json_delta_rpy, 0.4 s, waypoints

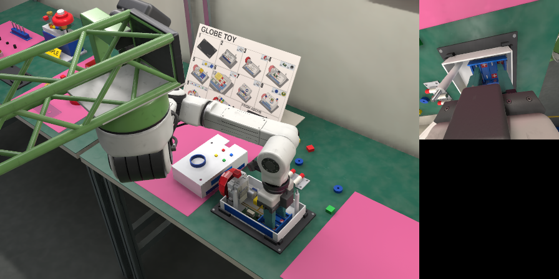R 652 -41 37, 0 1 -100, -99 -16 0, 37. Base. Camera 25 -686 1068, 43 64 -64, 78 -62 -8

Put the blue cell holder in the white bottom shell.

{"arm": {"position": {"x": 0.0, "y": 0.3, "z": -10.9}, "rotation": {"roll": -0.4, "pitch": 0.1, "yaw": 0.2}, "grip": 0.34}}
